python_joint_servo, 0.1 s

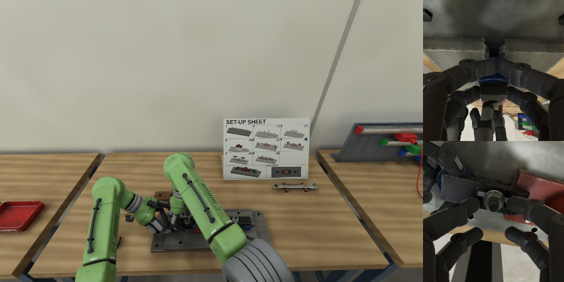R joints -32 14 76 13 52 -136 158, 500 74 87, -7 -2 -100, 28 -96 0, 27, tips 18 -21 147, 18 22 147, -18 20 146, -18 -20 146. L joints 14 -10 77 32 91 -134 -135, 517 140 55, 0 -66 -76, 100 0 0, 0, tips 18 9 141, 18 -3 139, -18 -20 145, -18 20 146. Torso joints 725. Base. Camera 122 0 709, 81 -2 -58, -2 -100 0
right.servo_j([-0.566, 0.252, 1.323, 0.223, 0.913, -2.380, 2.751])
right.gripper.move(0.027)
right.move_thumb(0.018, -0.021, 0.147)
right.move_index(0.018, 0.022, 0.147)
right.move_middle(-0.018, 0.020, 0.146)
right.move_ring(-0.018, -0.020, 0.146)
left.servo_j([0.239, -0.176, 1.348, 0.558, 1.589, -2.337, -2.351])
left.gripper.move(0.000)
left.move_thumb(0.018, 0.009, 0.141)
left.move_index(0.018, -0.003, 0.139)
left.move_middle(-0.018, -0.020, 0.145)
left.move_ring(-0.018, 0.020, 0.146)
torso.move(0.725)
base.move(0.000, 0.000, 0.000)

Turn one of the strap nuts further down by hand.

right.servo_j([-0.566, 0.255, 1.327, 0.219, 0.916, -2.385, 2.754])
right.move_ring(-0.018, -0.021, 0.146)
left.servo_j([0.239, -0.177, 1.349, 0.558, 1.590, -2.338, -2.351])
left.move_thumb(0.018, 0.008, 0.141)
left.move_index(0.018, -0.001, 0.139)
left.move_middle(-0.018, 0.003, 0.136)
left.move_ring(-0.018, -0.003, 0.136)
